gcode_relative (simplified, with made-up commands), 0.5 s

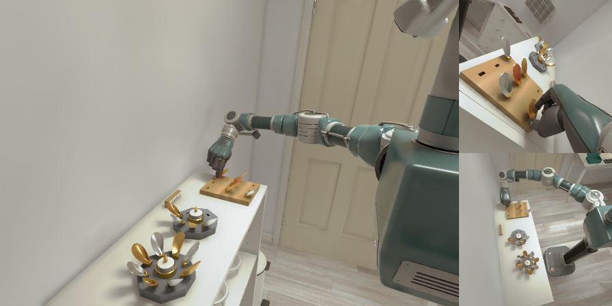R 601 -364 34, 13 15 -98, -12 98 14, 1, tips 14 34 124, 16 58 125, 6 44 72, -9 40 64, -21 39 58. Camera 192 500 490, 37 -86 -36, -91 -41 6

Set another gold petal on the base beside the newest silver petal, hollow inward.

G91 G1 X-3.9 Y10.0 Z67.4 A-0.1 B0.5 C0.5 S0.0
M100 (middle) 0.1 0.4 -4.7
M100 (ring) 0.1 -0.1 -4.9
M100 (little) 0.4 0.9 -3.9
